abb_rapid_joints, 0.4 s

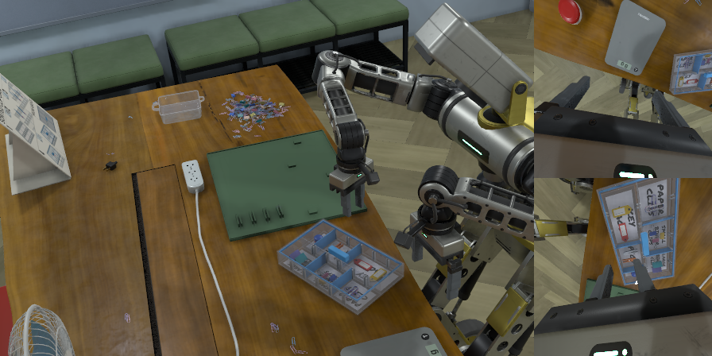R joints 111 36 -102 114 -74 83 -35, 375 -105 174, 0 0 -100, 93 36 0, 36. L joints 125 59 -102 104 112 -103 46, 397 282 280, 0 0 -100, 0 -100 0, 110. Torso joints 318. Base. Camera 979 1120 1238, -25 -78 -57, -92 37 -10
T_ROB_R: MoveAbsJ [111.1,35.5,-102.0,114.4,-73.9,83.5,-34.9], vmax, fine, tool0;
T_ROB_R: g_MoveTo 36.5;
T_ROB_L: MoveAbsJ [125.4,59.4,-102.2,104.5,112.0,-103.3,45.8], vmax, fine, tool0;
T_ROB_L: g_MoveTo 110.0;
Set_torso [317.5];
Set_base [0.0,0.0,0.0];

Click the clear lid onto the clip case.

Stop;
